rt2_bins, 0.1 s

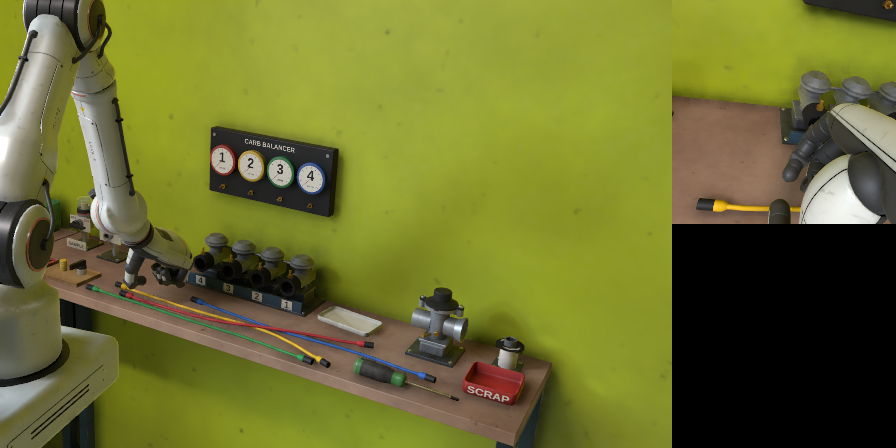R 648 92 32, 22 33 -92, 85 -52 2, 11, tips 25 44 155, 25 90 157, 9 62 105, -14 57 93, -31 56 85. Base. Camera -765 -673 724, 92 23 -32, 27 -96 7

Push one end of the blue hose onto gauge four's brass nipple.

0 128 109 129 127 128 126 235 128 128 128 128 128 128 128 128 128 128 128 128 128 128 128 128 128 128
